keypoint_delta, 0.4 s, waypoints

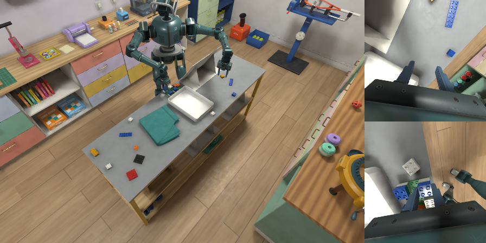R -146 1261 1333, 1 100 0, -73 1 68, 30. L 343 1109 1334, -1 100 0, 93 1 -36, 54. Base. Camera 2114, 1 80 60, 100 -1 0

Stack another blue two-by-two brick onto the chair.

R500504500494501506506501495 L500500500 B500500500
